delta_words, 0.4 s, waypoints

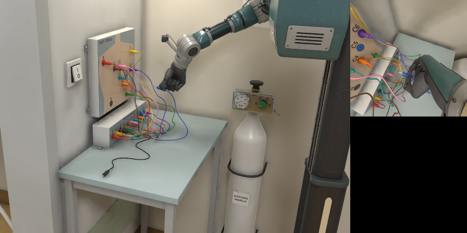R -35 476 1523, -57 78 -26, 24 46 86, 0, tips 17 35 106, 19 55 108, 7 45 63, -10 43 56, -22 42 51. Base. Camera 656, 2 36 93, 100 -4 0

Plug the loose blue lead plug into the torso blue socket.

R left 70 up 20 away 44 tipnear 1 cw 4t502515492i503485491m500499501r500500500l500500500 B500500500
